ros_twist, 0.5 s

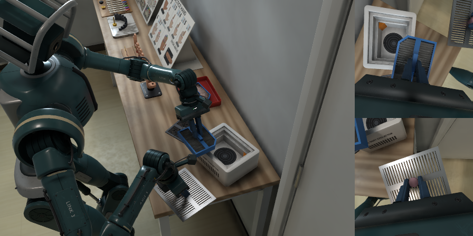R 397 -251 125, 36 13 -93, 36 -93 1, 23. L 492 -42 156, 11 -34 -93, -94 -33 1, 11. Base. Camera 296 -940 1095, 10 72 -68, 98 -18 -5

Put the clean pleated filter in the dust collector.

right_twist: {linear: {x: 0.000, y: 0.000, z: 0.000}, angular: {x: 0.00, y: 0.00, z: 0.00}}
right_gripper: {position: 0.000}
left_twist: {linear: {x: 0.173, y: -0.031, z: -0.028}, angular: {x: 0.00, y: -0.01, z: 0.20}}
left_gripper: {position: 0.000}
cmd_vel: {linear: {x: 0.000, y: 0.000}, angular: {z: 0.000}}
